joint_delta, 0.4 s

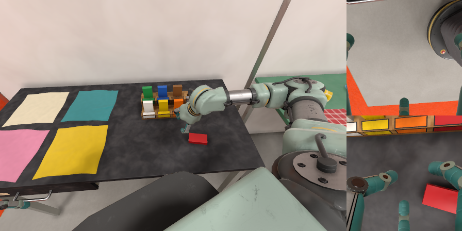R joints 60 64 -79 127 70 -87 -121, 466 -291 907, 46 2 -89, -73 -56 -39, 59, tips 0 -20 147, 41 23 147, -41 23 147. L joints 95 74 -107 121 -123 94 -71, 378 379 951, 0 0 -100, 0 -100 0, 142, tips 0 82 147, 71 -41 147, -71 -41 147. Torso joints 417. Base. Head -28 49. Camera 94 -37 1450, 58 -31 -75, -48 -88 0

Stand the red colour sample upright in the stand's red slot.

R546482464424701450320501t500499500i500500500m500500500
